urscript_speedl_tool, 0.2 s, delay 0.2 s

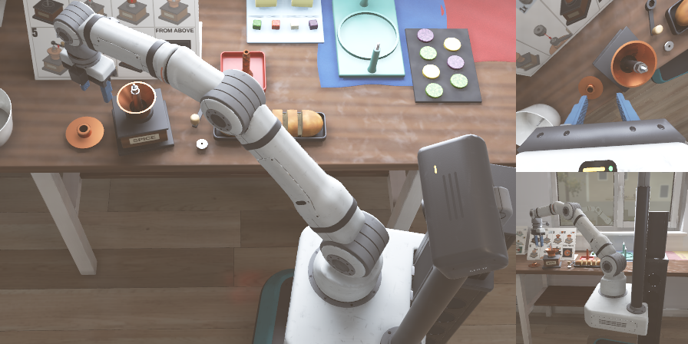R -334 1359 979, 1 100 0, 86 -1 -51, 53. Base. Camera 1533, 2 87 49, 100 -2 0

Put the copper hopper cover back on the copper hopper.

speedl(in_tool([-0.053, -0.070, 0.190, 0.00, 0.00, 0.00]), a=5)
rq_move(132)
set_base([0.000, 0.000, 0.00])
